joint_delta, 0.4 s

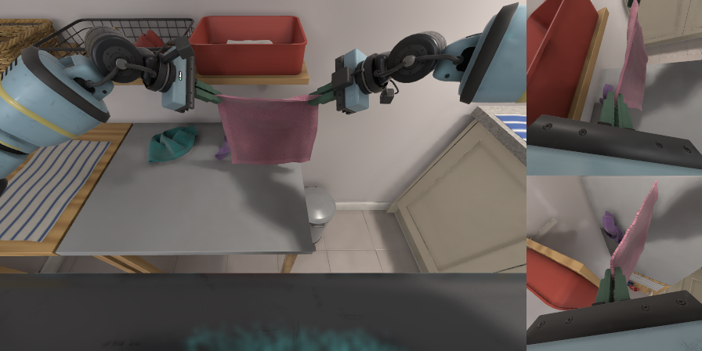R joints 131 43 -121 98 -63 25 118, 589 -125 301, 45 62 -64, -81 -2 -59, 4. L joints 88 42 -60 98 -99 59 129, 590 116 306, 46 -62 -64, -81 0 -58, 3. Torso joints 484. Base. Head 0 52. Camera 132 0 580, 62 0 -79, 0 -100 0

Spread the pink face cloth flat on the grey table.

R505501410570377387603499 L440540472570439432529501 B500500500
